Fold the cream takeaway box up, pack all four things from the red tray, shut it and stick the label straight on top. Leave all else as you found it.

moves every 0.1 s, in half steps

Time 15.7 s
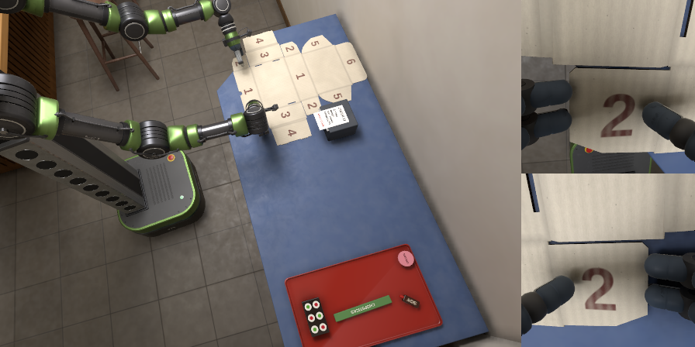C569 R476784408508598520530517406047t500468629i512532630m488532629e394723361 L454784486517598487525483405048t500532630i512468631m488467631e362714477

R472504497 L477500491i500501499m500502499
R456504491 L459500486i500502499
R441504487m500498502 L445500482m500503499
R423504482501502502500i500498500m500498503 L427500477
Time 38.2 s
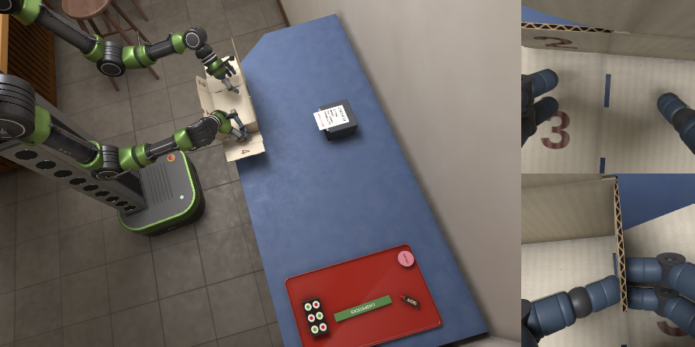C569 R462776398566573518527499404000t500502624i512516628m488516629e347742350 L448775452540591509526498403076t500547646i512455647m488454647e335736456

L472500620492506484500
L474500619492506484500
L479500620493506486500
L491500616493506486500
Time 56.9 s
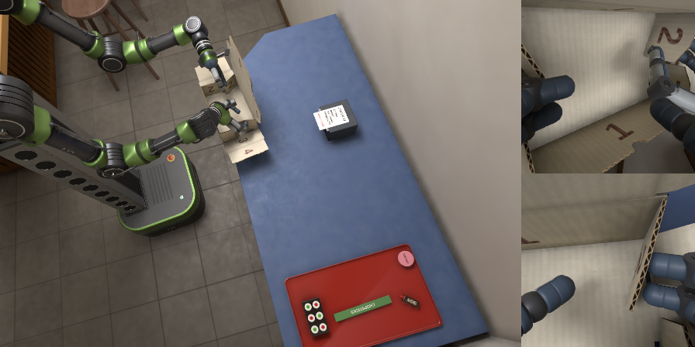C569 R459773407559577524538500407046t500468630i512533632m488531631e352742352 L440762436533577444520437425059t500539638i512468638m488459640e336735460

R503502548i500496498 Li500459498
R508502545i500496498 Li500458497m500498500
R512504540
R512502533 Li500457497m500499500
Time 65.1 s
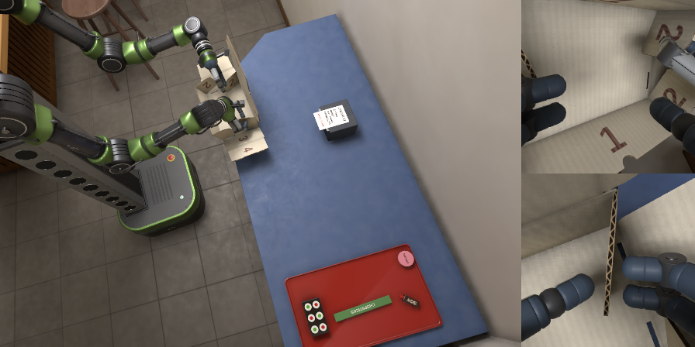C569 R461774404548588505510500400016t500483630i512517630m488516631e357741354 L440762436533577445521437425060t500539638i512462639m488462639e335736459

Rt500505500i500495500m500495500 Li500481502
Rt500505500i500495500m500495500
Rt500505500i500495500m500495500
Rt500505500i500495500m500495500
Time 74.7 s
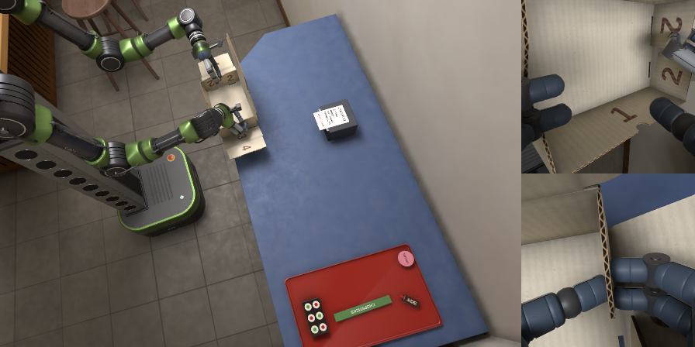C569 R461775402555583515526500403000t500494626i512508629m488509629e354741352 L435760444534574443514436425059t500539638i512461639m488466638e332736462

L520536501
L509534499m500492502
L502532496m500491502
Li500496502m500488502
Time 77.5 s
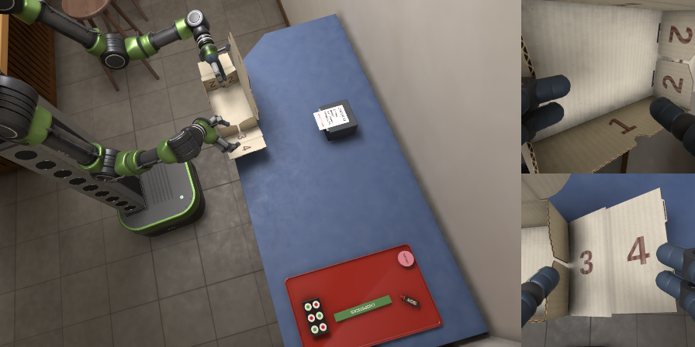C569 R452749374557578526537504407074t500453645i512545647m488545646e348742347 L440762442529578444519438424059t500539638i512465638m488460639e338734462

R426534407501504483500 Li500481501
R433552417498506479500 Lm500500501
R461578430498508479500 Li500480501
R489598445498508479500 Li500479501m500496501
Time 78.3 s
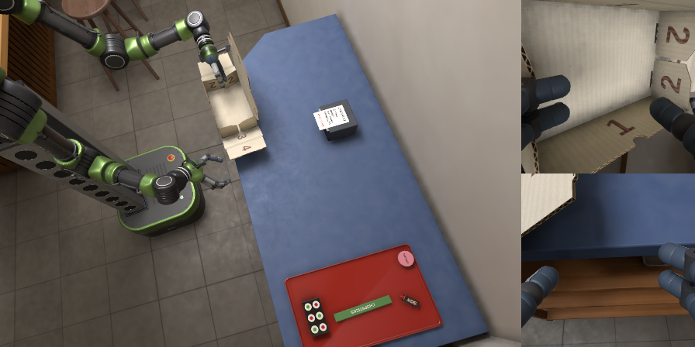C569 R442775351576562521529496404076t500453645i512546647m488546647e324742352 L440762441530577444519437424057t500539638i512465638m488464639e338734462

Lm500493500
Li500475501
R501500502500500500500 Li500475502m500493501
Li500474502m500493501
hold
Li500474501m500493500
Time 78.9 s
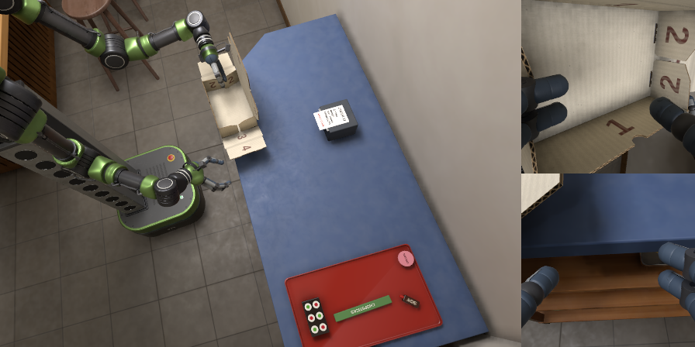C569 R442776350577561520529495404076t500453645i512546647m488546647e324742352 L440762441530577444518437424059t500539638i512464639m488462639e338734462

Li500474501
hold
R503502501
Li500473500
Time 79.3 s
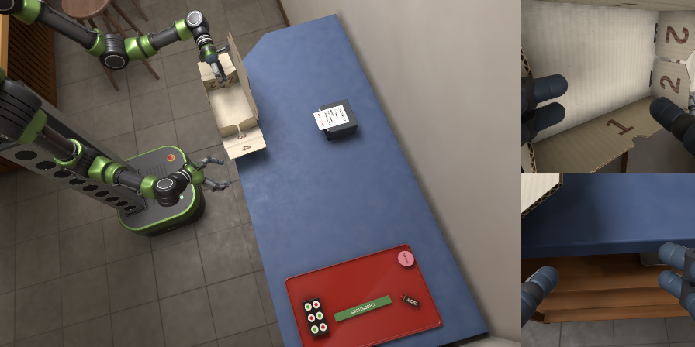C569 R442776350577561520529495404076t500453645i512546647m488546647e324742352 L440761441530577444518437424060t500539638i512463639m488461639e338734462

hold
hold
R522508507 Lm500495500
R542514513
R559512520499502498500 Li500473500m500496500
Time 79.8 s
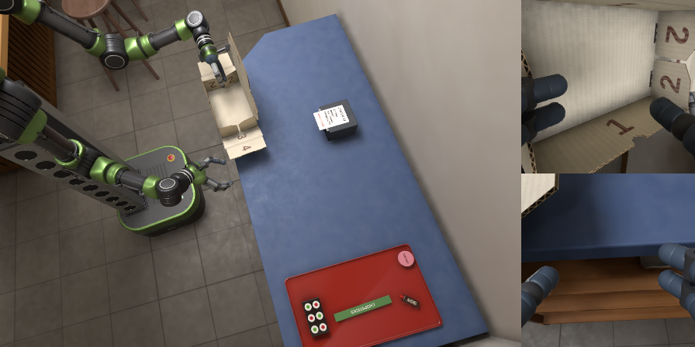C569 R445777351577561520529495404076t500453645i512546647m488546647e326742351 L440761441530577444518438424060t500539638i512463639m488461639e338734462

R561498527500500500500 Lm500496501
R543464536502494503500 Li500472500
R523432545506488508500
R504420550507486510500
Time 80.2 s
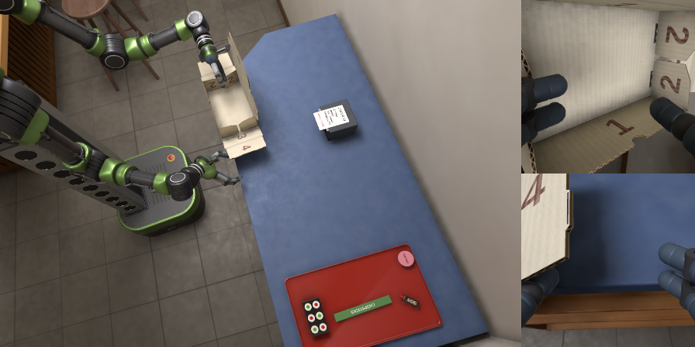C569 R453772356575562523531497405076t500453645i512546647m488546647e333743348 L440761441530577444519438424060t500539638i512463639m488461639e338734462

R496428555509484513500
R492440563511482517500
R487452571512478518500 Lm500496500
R483462576513478520500
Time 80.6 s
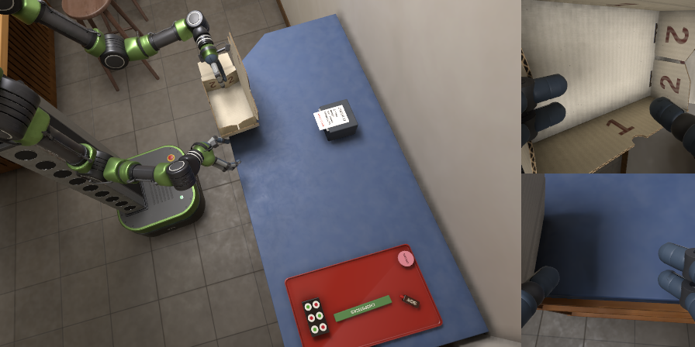C569 R451761367566566534541506409075t500453645i512546647m488546647e339743347 L440761441530577444518438424060t500539638i512463639m488461639e338734462

R481474575512482521500 Li500471500m500497500
R486484555507488514500
R493494529503494508500
hold
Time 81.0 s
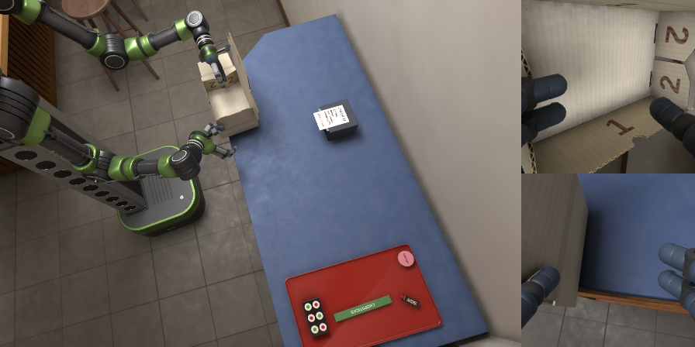C569 R448757377557570543548514413075t500454646i512546647m488546647e342743347 L440761441530577444519438424060t500539638i512463639m488462639e338734462

hold
hold
R506500508512490507500t500498500 Li500471499m500497501
R512500514521480513500
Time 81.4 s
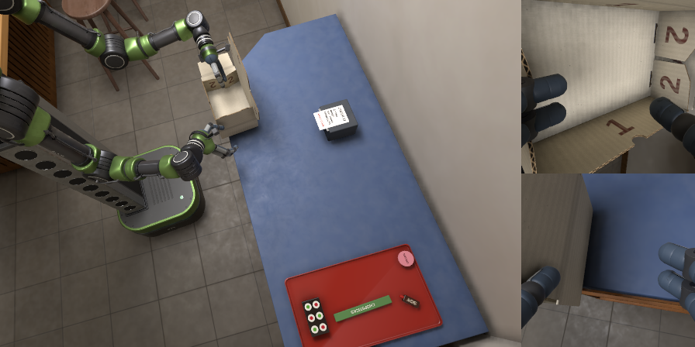C569 R448757378554570547550519415075t500454646i512546647m488546647e343743346 L440761441530577444518438424060t500539638i512463639m488462639e338734462

R517498515527472518500
R521496517526470521500t500503497i500496497m500496498 Li500471499
R528492524519476525500t500505495i500495496m500495497
R537492533512484528500t500505494i500494494m500495495 Li500471499
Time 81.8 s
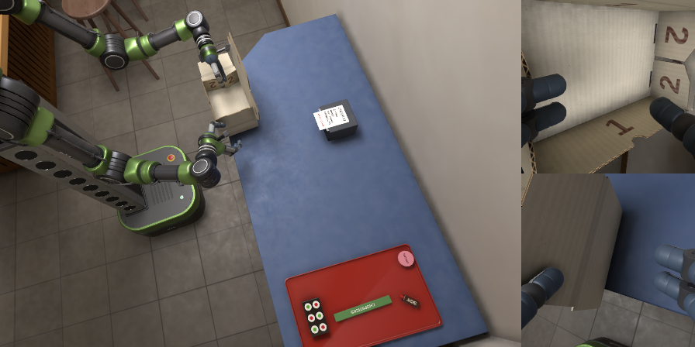C569 R452756381536568565559537428066t500458642i512541644m488542645e357741344 L440761441530577444519438424060t500539638i512462639m488462639e338734462

R545496542504490531500t500504493i500495493m500495493 Lm500497500
R545500549498492530500t500504493i500496493m500496493 L496532501
R533506560498494526500t500504493i500496493m500496493
R515514569499496520500t500504493i500496493m500496493
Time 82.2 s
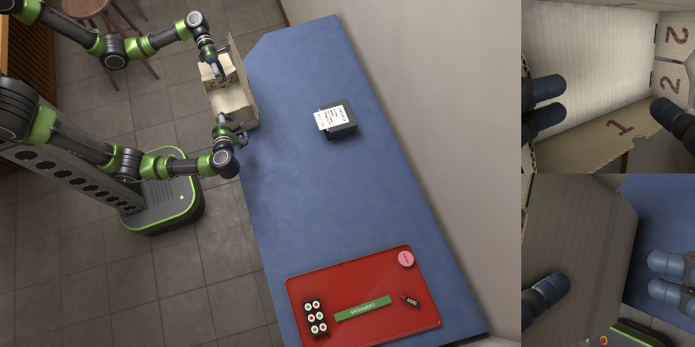C569 R458756388522572566556547431054t500464634i512535636m488536637e371737345 L440761441530577444519438424060t500539638i512462639m488462639e338734462

R498526573503496515500t500504496i500496495m500496494 L498532501487500509500
R489538570506496508500t500504498i500496497m500495496 L498532501486500514500
R488546561498502501500t500505500i500495499m500495498 L501532502483502518500
R492550549485508496500t500505500m500496499 L500532500483502518500m500497500
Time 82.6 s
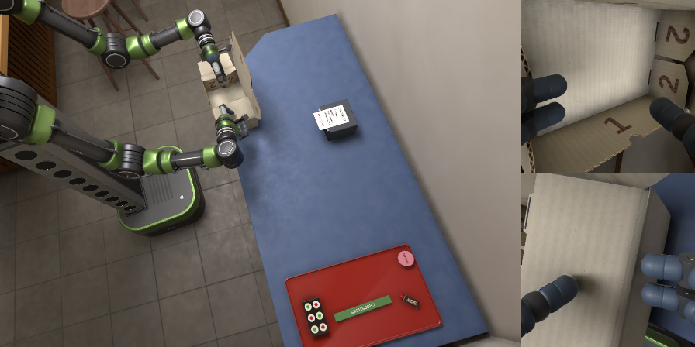C569 R456762401516572567553551432041t500471629i512529631m488530631e372736348 L440761441526578442522437426060t500539638i512463639m488460639e339733463

R497544536473516489500t500505500i500495500m500495500 L498532501486502514500
R501540523470518484500t500505500i500495500m500495500 Li500470500m500499500
R503538515470518484500i500499500m500499500
R506536513472518483500t500505500 Li500469500
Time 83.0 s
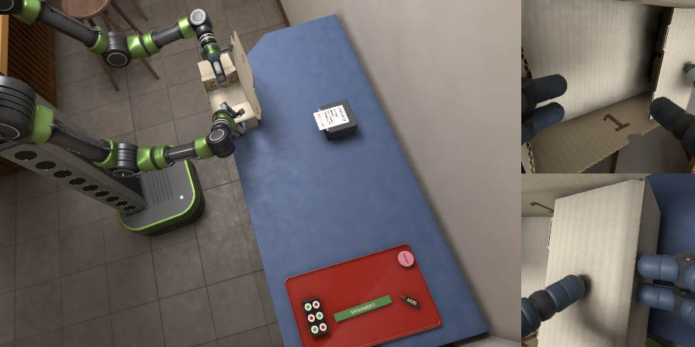C569 R456768403529580552550534420035t500476629i512528631m488528631e365739350 L440761441523578441525437426061t500539638i512463639m488460639e341732463

R509534511474518483500t500500501i500499500m500499500
R512534507478516481500t500502499i500496499m500496499 Lm500500499
R513532506481514482500 Lm500501500
R514532503482514481500
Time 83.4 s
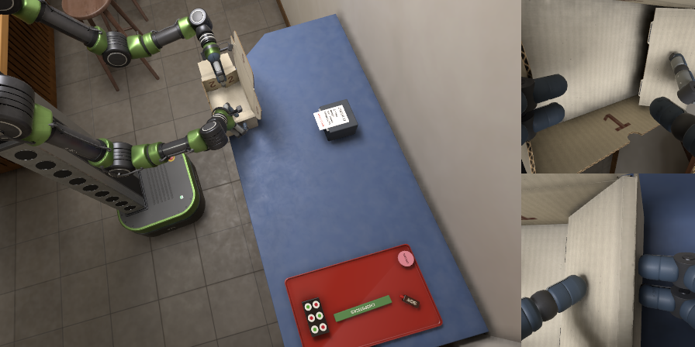C569 R458773404542582538544518412032t500477628i512527630m488527630e360740351 L440761442523578441525437426060t500539638i512463639m488461639e341732463

R516528502485514481500t500502499
R516522502486514483500t500503499i500496499m500496499
R516518499488512482500t500503499
R518512498489512481500t500504499i500496499m500496499
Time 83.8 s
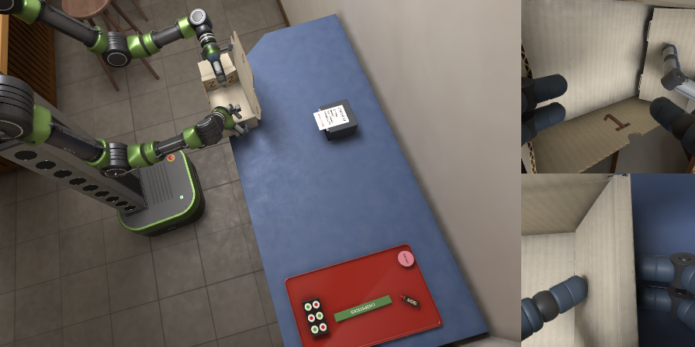C569 R460776404553580528539507408028t500479627i512524629m488524629e355741352 L440761442523578441525437426060t500539638i512463639m488461639e341732463

R520510494493510478500
R519506492496508479500t500504500i500496500m500496500
R517502493498506479500t500505499i500496500m500496500
R516498494501506483500t500506498i500496499m500496499
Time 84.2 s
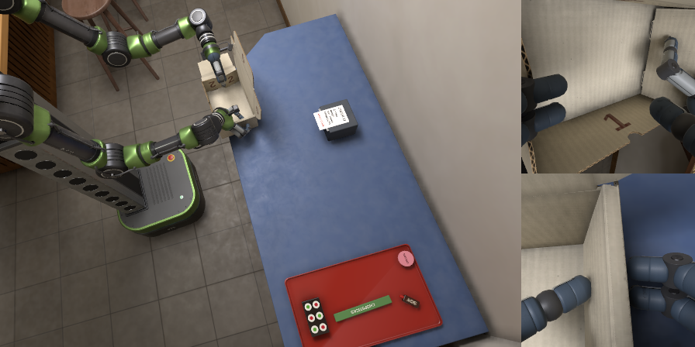C569 R463776403562574524535501406022t500481627i512520629m488520629e352742351 L440761442523578441525437426060t500539638i512463639m488461639e341732463

R512494497502504484500t500507498i500496499m500496499
R509492499502502489500t500507498i500496499m500496499
Rt500507497i500496499m500496499
Rt500507497i500495499m500496499 Lm500501500
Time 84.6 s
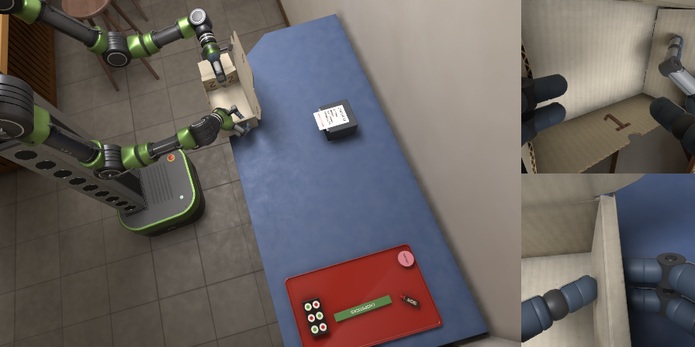C569 R464775403568569524534499406013t500486626i512516628m488516628e349742350 L440761442523578441525437426060t500539638i512463639m488462639e341732463

Rt500507497i500495499m500495499
R501502502t500507497i500494499m500494499 L503502501500500500500
Rt500507497i500494498
Rt500507497i500493498m500494498 Li500471499
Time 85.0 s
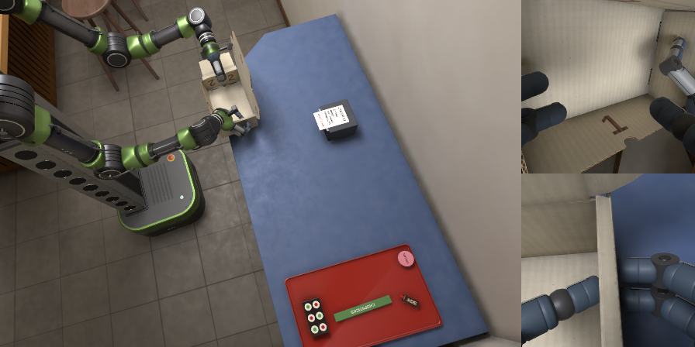C569 R464775403568569524534499406005t500490625i512513628m488513628e349742350 L441761442523579444525439425069t500539638i512443641m488462639e340733463

Rt500507498i500493498m500494498 Li500483498
R498500501t500507497m500493498 Li500496499
Rt500508496i500492496m500492497 Li500503500
R497500499i500492496m500492497 L496516498489502502500i500509501
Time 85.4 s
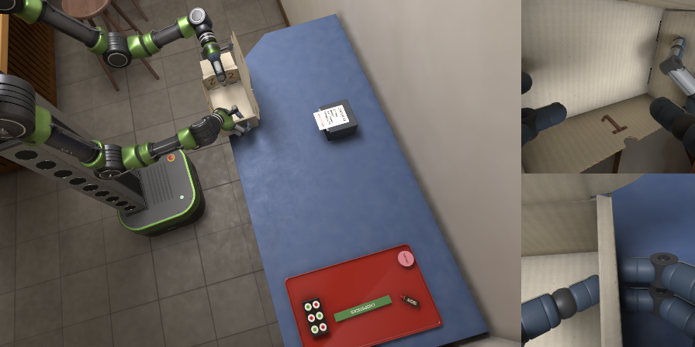C569 R464775403568569524534499406004t500491626i512513629m488512629e349742350 L441760442523579444525439425072t500539638i512439639m488462639e341733463

R498498497499500498500t500509495i500491496m500491496 L493528497482502502500i500512501
R497496495501500497500 L491534497479504504500i500513500
Rt500508496m500493497 L492532496i500508500
Rt500509495 Li500502500m500499500
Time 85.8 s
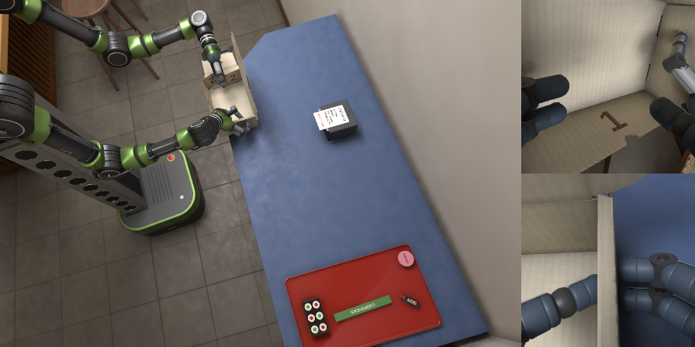C569 R464775402569569524533499406004t500491627i512512629m488512629e348742350 L439763441521576438526435429058t500539638i512466639m488462639e341733463

Rt500510493i500490494m500491495 L499518498
Rt500512492i500489494m500490495 L499514498i500492501
Rt500511492 Li500497500
hold
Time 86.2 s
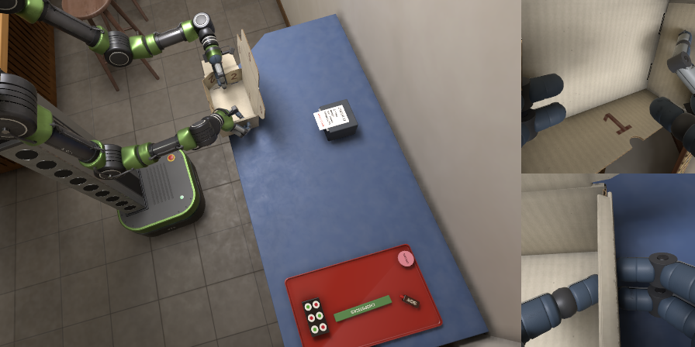C569 R464775402569569523533499406004t500491627i512512629m488512629e348742350 L440765441520574436526433431061t500539638i512460639m488462639e341733464

Rt500512492i500488493m500489494 L494498499499500498500
R494498499t500513492 L494498499i500501500
R492498498 L496498501
R492498498 Li500502499
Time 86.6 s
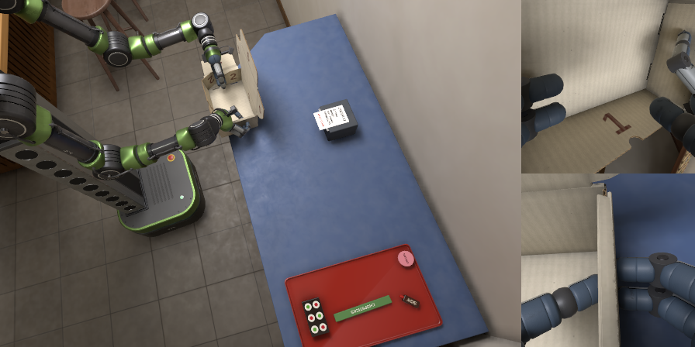C569 R463775402569568523533499406003t500491627i512512629m488512629e348742350 L439765441521574436526432431061t500539638i512460639m488462639e340733463

R493498497 L497498499
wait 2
R497498499
hold
R500506500t500511493i500488494
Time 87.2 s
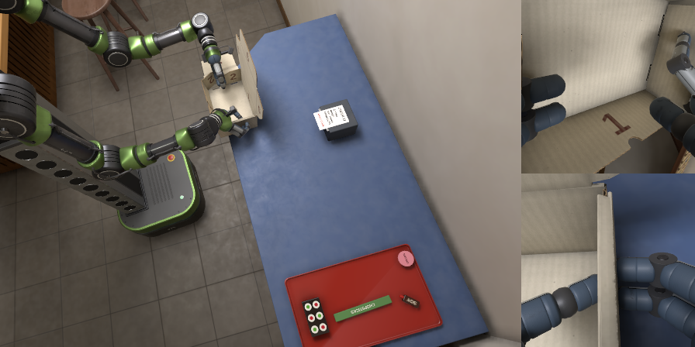C569 R463775402569569523533499406003t500491627i512512629m488512629e347742350 L439765441521574436526432431060t500539638i512462639m488462639e340733463

R504520502t500510494i500489494m500490495
R506530501i500490494m500491495 L497486499
R503534501t500509495i500490495m500492496 L497466499
R500540500t500509495i500492497m500492497 L498454501503500493500
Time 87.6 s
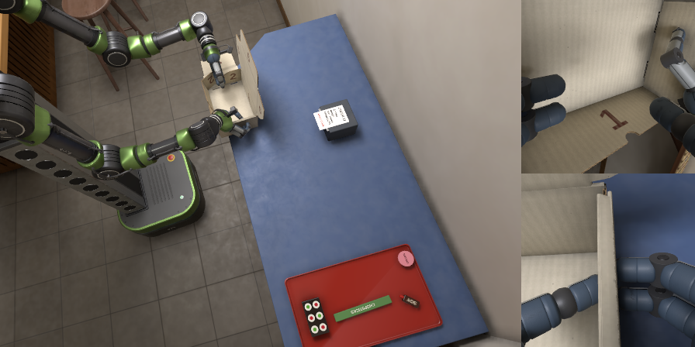C569 R464776402570567524533499406003t500491627i512512629m488512628e348742350 L438762441521574436525432431060t500539638i512462638m488462639e340733463

R500544500 L498456501507498486500
R500540500m500493497 L497462502512498478500
R500540500 L496466501514498474500
Rt500508496m500493497 L497474499512498478500
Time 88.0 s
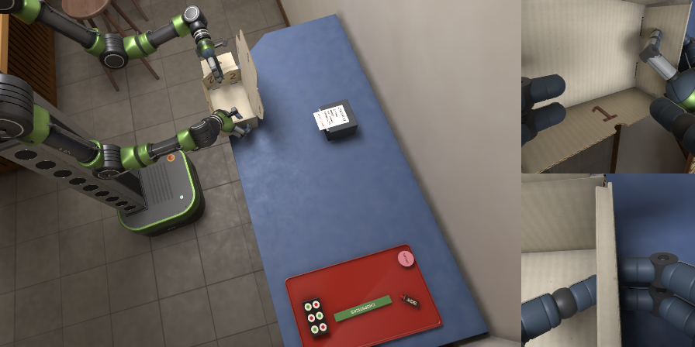C569 R464777402569569523533499406004t500491626i512513629m488512629e349742350 L438755442530574440518434427060t500539638i512462638m488462639e336735462

Ri500492497
hold
hold
hold
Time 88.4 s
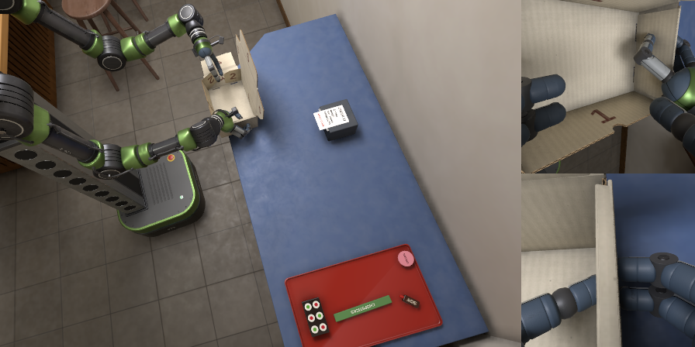C569 R464777402568570523533499406004t500491626i512513629m488512629e349742350 L437753441535574443515435425060t500539638i512462638m488462639e334736462

hold
L504502499500500500500
L508504502
L511504502
L511504502
hold
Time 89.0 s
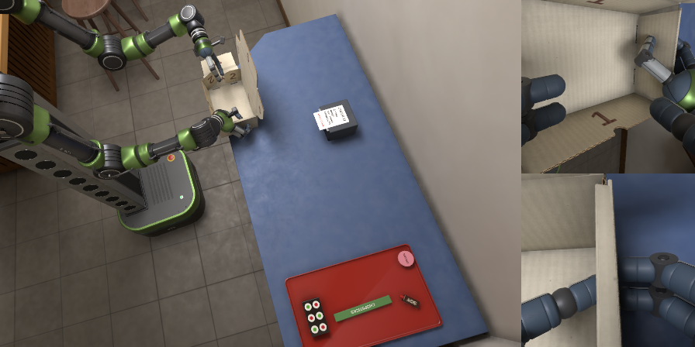C569 R464777402568570523533499406004t500491627i512513629m488512629e349742350 L438753442535574443515435425060t500539638i512462638m488462639e335735462

hold
L504502499
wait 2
R502538499
Rt500507497i500493498m500494498
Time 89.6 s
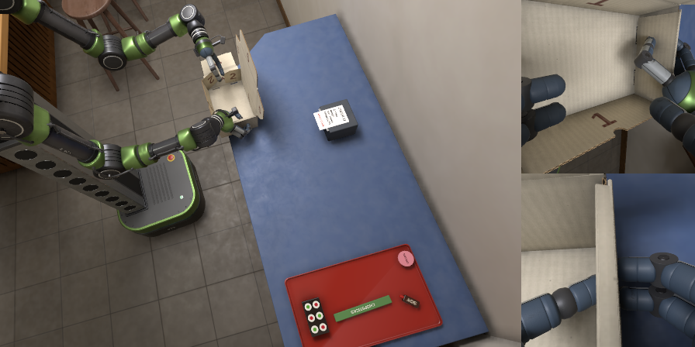C569 R464778402568570523533499406004t500491627i512513629m488512629e349742350 L439753442535574443515435425060t500539638i512462638m488462639e335735462

R502540499
Rt500506497
R502538499
hold
Ri500494497
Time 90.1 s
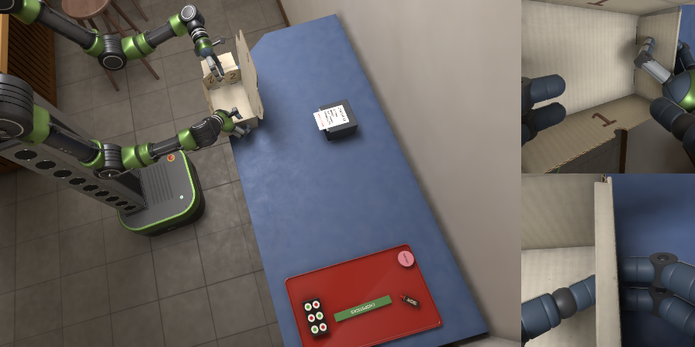C569 R464778402567571523533499406004t500491627i512513630m488512629e349742350 L439753442535574443515435425060t500539638i512462638m488462639e335735462

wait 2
R502520499
R502506499
R502498499
R502492499t500505497i500494498m500495498
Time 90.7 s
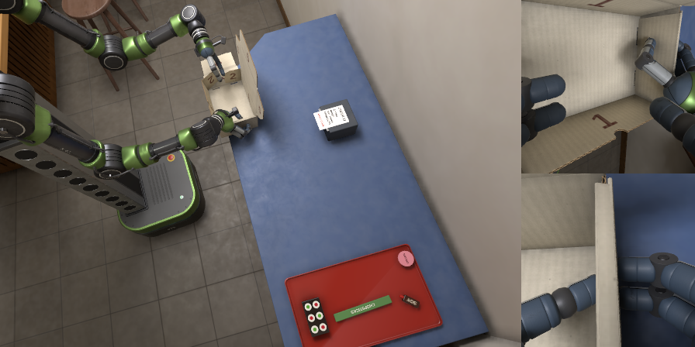C569 R464778402567571523534499406004t500491627i512513630m488512629e349742350 L439754442535574443515435425060t500539638i512462638m488462639e335735462

hold
R500496500 L496498498
R497508499501500494500t500503499i500496499m500497499
R497520499
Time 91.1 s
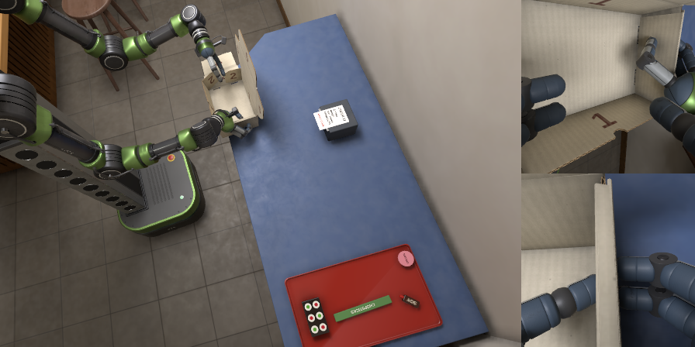C569 R464777402568569524534499406005t500490627i512513630m488512630e348742350 L439754442535574443515435425060t500539638i512462638m488462639e335735462

R497532499i500496498
R497540499t500505497i500495497m500496498
R494538499t500506497
Rm500495498
